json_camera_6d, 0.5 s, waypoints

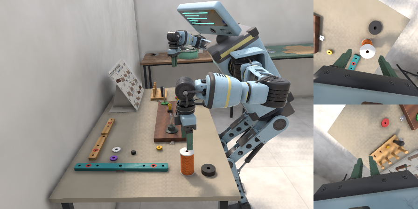R 132 -292 1734, 7 92 38, -55 35 -76, 20. L 114 136 886, 8 92 38, 12 37 -92, 80. Base. Camera 617, -7 -92 -38
{"right": {"position": [0.132, -0.292, 1.734], "rotation": [0.835, 0.153, -0.529, -0.546, 0.353, -0.760], "gripper": 0.020}, "left": {"position": [0.114, 0.136, 0.886], "rotation": [0.990, -0.119, 0.082, 0.121, 0.374, -0.919], "gripper": 0.080}, "base": [0.000, 0.000, 0.000]}

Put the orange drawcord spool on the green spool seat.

{"right": {"position": [0.132, -0.292, 1.734], "rotation": [0.835, 0.154, -0.529, -0.546, 0.353, -0.760], "gripper": 0.020}, "left": {"position": [0.115, 0.161, 0.887], "rotation": [0.990, -0.114, 0.085, 0.122, 0.370, -0.921], "gripper": 0.080}, "base": [0.000, 0.000, 0.000]}
